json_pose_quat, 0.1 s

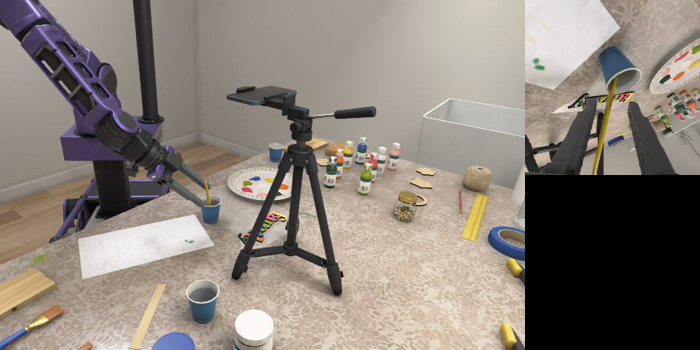R 400 329 93, -13 70 -70, -85 29 45, 40. Camera 1175 355 506, -90 14 -42, 13 99 5
{"arm": {"position": [0.400, 0.329, 0.093], "rotation": [0.135, -0.475, 0.790, 0.363], "gripper": 0.040}}

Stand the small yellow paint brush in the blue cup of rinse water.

{"arm": {"position": [0.404, 0.309, 0.110], "gripper": 0.060}}
